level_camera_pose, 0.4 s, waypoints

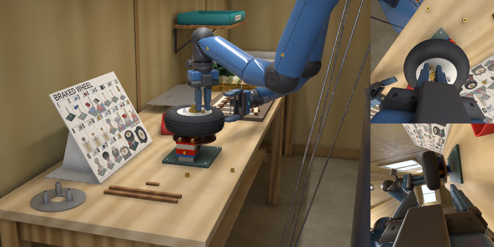R 161 428 1708, -61 0 -79, 0 100 0, 88. L 57 375 1510, 0 100 0, -95 0 -30, 19. Camera 556, 0 28 96, 100 1 0
R540607677439500421500600500088 L514594628500600500405500470019

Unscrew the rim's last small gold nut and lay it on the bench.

L514589628500600500402500518019
